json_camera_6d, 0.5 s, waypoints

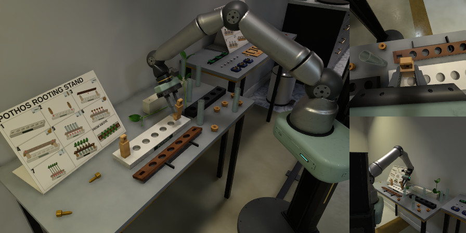R 11 -36 1155, 41 90 16, -67 41 -61, 29. Camera 1523, 0 -82 -57
{"arm": {"position": [0.011, -0.036, 1.155], "rotation": [0.619, -0.141, -0.773, -0.672, 0.414, -0.614], "gripper": 0.029}}

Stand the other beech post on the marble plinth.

{"arm": {"position": [0.015, -0.056, 1.218], "rotation": [0.552, -0.334, -0.765, -0.627, 0.438, -0.644], "gripper": 0.000}}
